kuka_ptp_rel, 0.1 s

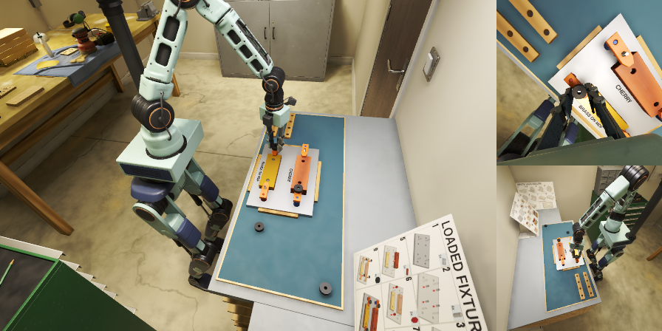R joints -55 29 -37 122 30 37 115, 400 169 81, 1 1 -100, 90 -44 0, 30. Torso joints 404. Base. Camera 550 -608 786, -23 66 -72, 96 25 -8

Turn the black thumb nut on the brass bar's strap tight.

PTP_REL {A1 1.06, A2 -0.28, A3 1.41, A4 -0.19, A5 -1.50, A6 -0.22, A7 -4.64}
GRIP(40.2)
